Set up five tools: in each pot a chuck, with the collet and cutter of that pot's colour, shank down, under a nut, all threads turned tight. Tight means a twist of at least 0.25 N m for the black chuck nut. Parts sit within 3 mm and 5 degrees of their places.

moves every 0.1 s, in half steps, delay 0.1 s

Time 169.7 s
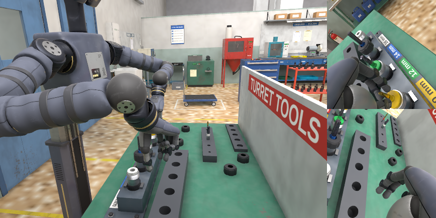C517 R492570370500600500553500585043t515517624i523575626m506575625r490540566l478539560e404533351 L481587470500600500527500596007t515465624i524440626m506446624r490457556l478458551e499536572

R547518602t501513498i500494499m500494498r500500497l501500497 L512464520t500522500i500481499m500477501r500501505l500501503
R545518602500504500500t500501500i500499500m500498500r500500499l500500499 L520452536500496500500t500524500i500479500m500477501r500501503l501502506
R545518600500506498500m500501501r500500501l500500501 L528454550500494500500t500516500i500485500m500483501r500499505
R545516600500506498500m500503501r500500502 L541484566500490500500r500501505
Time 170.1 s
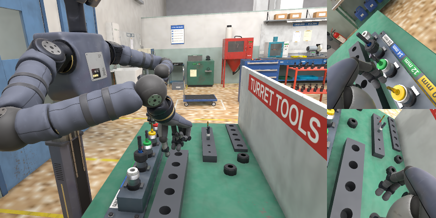C517 R502575392499600500556501583031t515525624i523572625m506571625r490540565l479539558e414541355 L484578475500600500524500597056t515489624i524418625m507419625r490459561l478460556e498531576

R545518602500506500500l500500501 L547516578500488500500i500497500r500501505l500500502
R545518600500506500500 L551538584500488500500r500500502
R545518600 L553546586500488500500r500500501
R545518600502506498500 L553550586500488500500l501500501
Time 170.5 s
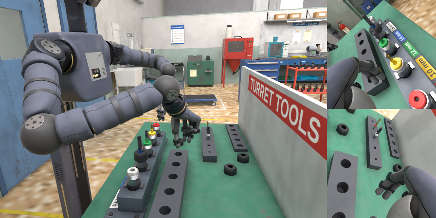C517 R512578414499600500560501580037t515521624i523573625m506573625r490540566l478539560e427548363 L495582492500600499516501599066t515494624i524413625m507413626r490460566l478461559e488527591

R545518598e562518549 L551550584500488500500
R545518598500506500500 L551548584502488500500
R545516600500506498500 L551548584502488500500
R545518600500506498500 L553548586500490500500
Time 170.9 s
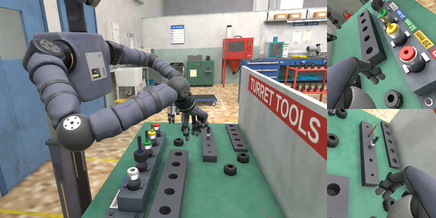C517 R521582435499600500563500578037t515521624i523573625m506573625r490540566l478539560e441552374 L506593510500600500507500600066t515494624i524413625m507413626r490460566l479461560e477526602

R545518600 L553550586500490500500e478488518
R545518600500504500500 L551550586500488500500e484492512
R545518598500506500500 L551546582500488498500
R545518598500506498500 L545544578502490498500
